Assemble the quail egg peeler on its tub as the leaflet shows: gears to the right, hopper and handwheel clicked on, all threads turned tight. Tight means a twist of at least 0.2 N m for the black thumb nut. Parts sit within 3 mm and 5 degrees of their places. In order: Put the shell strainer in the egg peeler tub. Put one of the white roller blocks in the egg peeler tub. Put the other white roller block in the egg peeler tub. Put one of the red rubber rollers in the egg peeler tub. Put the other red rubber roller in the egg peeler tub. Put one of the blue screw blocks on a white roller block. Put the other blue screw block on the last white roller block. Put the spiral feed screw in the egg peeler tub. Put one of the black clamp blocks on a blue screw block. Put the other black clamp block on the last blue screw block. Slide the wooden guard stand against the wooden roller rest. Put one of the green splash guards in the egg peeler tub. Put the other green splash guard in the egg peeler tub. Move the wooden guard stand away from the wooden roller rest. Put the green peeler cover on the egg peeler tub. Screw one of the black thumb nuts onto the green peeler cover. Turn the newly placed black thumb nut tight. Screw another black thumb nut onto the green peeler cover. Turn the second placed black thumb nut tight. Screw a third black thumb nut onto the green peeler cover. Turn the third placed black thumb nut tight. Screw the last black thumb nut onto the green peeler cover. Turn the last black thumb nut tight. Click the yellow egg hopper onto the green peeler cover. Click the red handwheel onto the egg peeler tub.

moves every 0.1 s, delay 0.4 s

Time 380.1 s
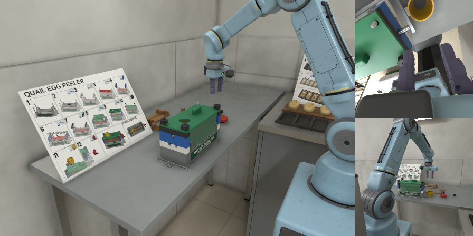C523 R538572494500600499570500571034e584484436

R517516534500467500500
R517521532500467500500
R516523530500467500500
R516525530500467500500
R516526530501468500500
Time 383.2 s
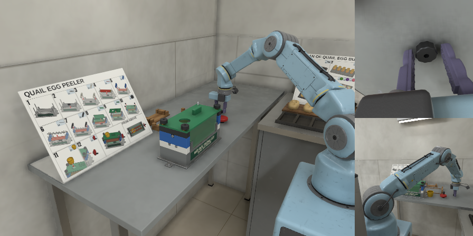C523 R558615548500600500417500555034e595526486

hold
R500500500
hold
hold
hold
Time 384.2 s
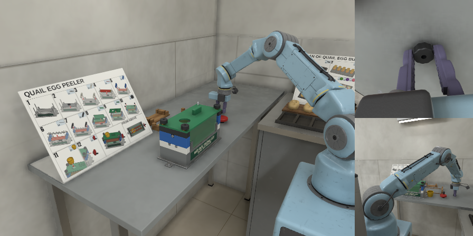C523 R558615548500600500417500555025e595526486

R481476463499485500500
R479477459499484500500
R479478459500484499500
R479477459500483499500
R479477459499483500500
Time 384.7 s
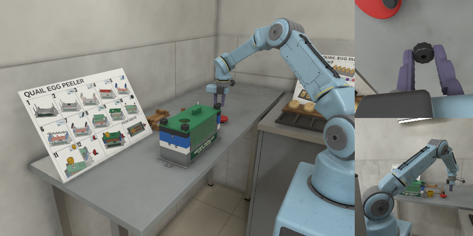C523 R552602538499600500410499543025e595515479

R480477459499483500500
R479477459500484500500
R478477458500484500500
R480478460499484500500
R481480463499484500500
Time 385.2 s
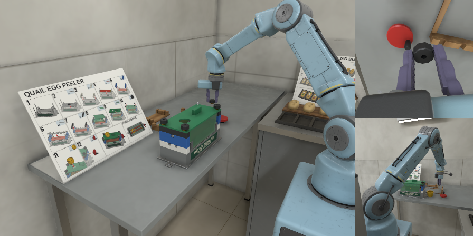C523 R541589516500600500401500512025e594501467

R484483468500487500500
R487487476500491500500
R492491485500494500500
R496496493
hold
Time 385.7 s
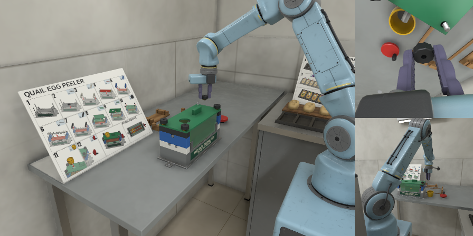C523 R531577494500600500402500482025e593491454

R500500500
hold
hold
hold
R495503502499499500500
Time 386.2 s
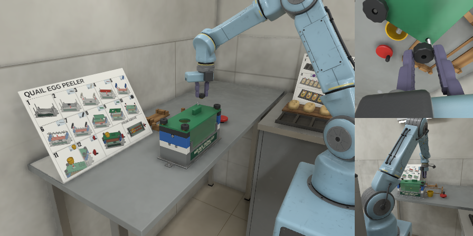C523 R528574489500600500403500475025e592489450

R491506504
R492509504499500499500
R496509502500502499500
R498507500500508500500
R499505498500517501500
R500504496500530501500
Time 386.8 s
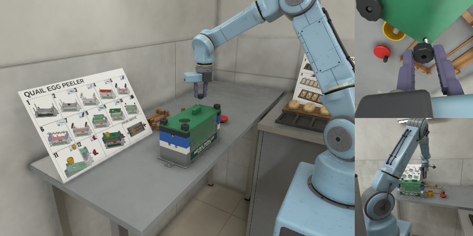C523 R526576490500600499403500474025e591490452

R500503495500541500500
R499503495500548500500
R498503495500551500500
R497503495500550500500
R497503497500545500500
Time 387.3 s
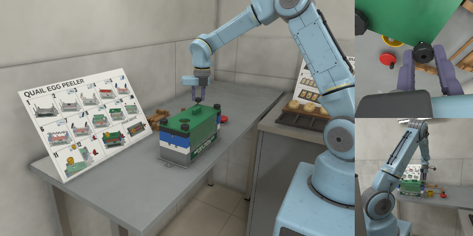C523 R525579489500600499400500501025e588491452

R498502498500527500500
R499501499500509500500
hold
R500501500500500500500
R500501499500504500500
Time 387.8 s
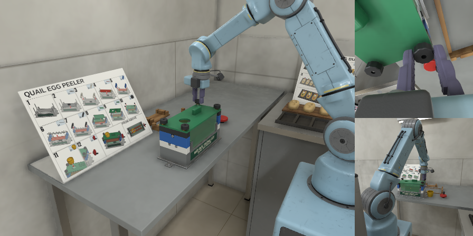C523 R523581487499600499438500579025e583490446

R498502499500523500500
R496502498500543499500
R495502499500552499500
R495502500500554500500
R495502501500555500500
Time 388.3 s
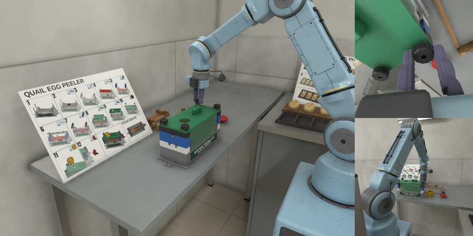C523 R523581487499600499447500585025e582489445

R495502502500557500500
R496502504500557500500
R497502504500558500500
R498502505500558500500
R499502506499558501500
